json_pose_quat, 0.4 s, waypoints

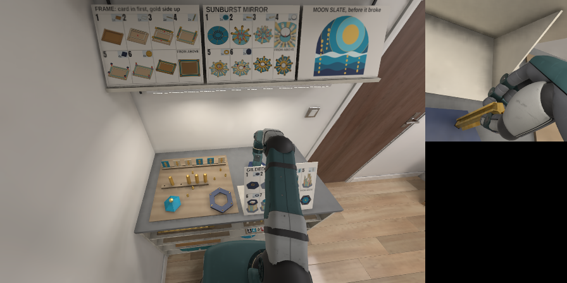R 593 -117 931, 15 -18 -97, -91 36 -20, 4, tips 15 37 123, 24 57 124, 6 56 125. Base. Camera 24 174 1706, 74 1 -68, 1 -100 0
{"arm": {"position": [0.593, -0.117, 0.931], "rotation": [0.011, -0.554, 0.825, -0.114], "gripper": 0.004, "thumb": [0.015, 0.037, 0.123], "index": [0.024, 0.057, 0.124], "middle": [0.006, 0.056, 0.125]}, "base": [0.000, 0.000, 0.000]}

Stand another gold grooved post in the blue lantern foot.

{"arm": {"position": [0.597, -0.125, 0.931], "rotation": [0.008, -0.552, 0.827, -0.110], "gripper": 0.000, "thumb": [0.016, 0.044, 0.121], "index": [0.023, 0.052, 0.123], "middle": [0.006, 0.052, 0.123]}}
